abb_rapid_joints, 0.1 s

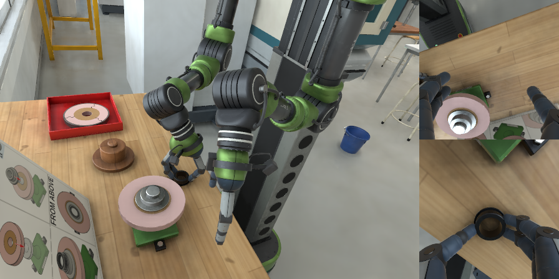R joints -43 10 83 40 -97 87, 358 129 20, 0 0 -100, 76 -65 0, 36, tips 0 -26 144, 12 28 146, -12 26 146. L joints 14 -13 131 -30 -89 -137, 378 354 152, 0 0 -100, 42 91 0, 117, tips 0 68 145, 12 -66 147, -12 -66 146. Torso joints 743. Base. Camera 603 631 577, -43 -68 -60, -89 43 15
T_ROB_R: MoveAbsJ [-42.6,10.4,82.7,39.8,-96.9,86.5], vmax, fine, tool0;
T_ROB_R: g_MoveTo 36.0;
T_ROB_R: Set_thumb [0.0,-25.8,143.9];
T_ROB_R: Set_index [11.5,28.5,146.3];
T_ROB_R: Set_middle [-11.5,26.1,146.0];
T_ROB_L: MoveAbsJ [14.3,-12.9,130.6,-29.8,-89.4,-136.6], vmax, fine, tool0;
T_ROB_L: g_MoveTo 116.7;
T_ROB_L: Set_thumb [0.0,67.7,145.3];
T_ROB_L: Set_index [11.5,-66.0,146.7];
T_ROB_L: Set_middle [-11.5,-66.3,146.4];
Set_torso [742.6];
Set_base [0.0,0.0,0.0];

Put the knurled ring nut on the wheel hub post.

T_ROB_R: MoveAbsJ [-42.6,10.7,85.6,40.1,-100.1,87.9], vmax, fine, tool0;
T_ROB_R: g_MoveTo 21.0;
T_ROB_R: Set_thumb [0.0,-4.9,136.7];
T_ROB_R: Set_index [11.5,7.5,140.3];
T_ROB_R: Set_middle [-11.5,7.6,140.2];
T_ROB_L: g_MoveTo 116.9;
T_ROB_L: Set_thumb [0.0,67.6,145.3];
T_ROB_L: Set_index [11.5,-65.5,146.6];
T_ROB_L: Set_middle [-11.5,-66.6,146.3];
Set_base [0.0,-0.1,0.0];
